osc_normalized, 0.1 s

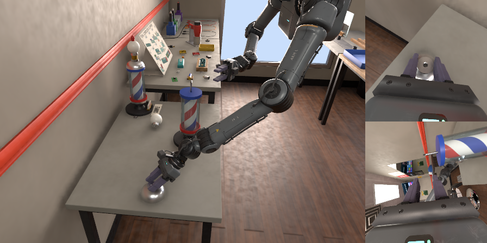R 362 61 330, 59 81 0, 0 0 -100, 34. L 600 518 53, 69 30 -66, 40 -91 0, 40. Base. Camera 402 1251 822, 9 -84 -54, -99 -11 0

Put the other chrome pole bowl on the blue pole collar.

[0.000, 0.000, 0.000, 0.000, 0.000, 0.000, 0.27, 0.000, 0.000, 0.025, 0.000, 0.000, 0.000, 0.36, 0.000, 0.000, 0.000]
